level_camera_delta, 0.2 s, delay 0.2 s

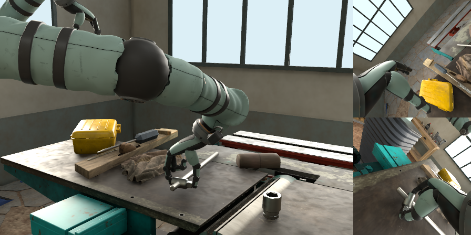R 12 301 761, 0 100 -3, -92 1 39, 30, tips 13 7 104, 13 63 105, 5 37 54. L -257 -8 1036, 0 100 0, -58 0 -82, 81, tips 13 10 103, 18 -89 104, 3 -90 105. Camera 325, 0 20 98, 100 -1 0

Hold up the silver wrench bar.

R498450506496502502485t501517498i502483496m500501498 L500500500500500500500
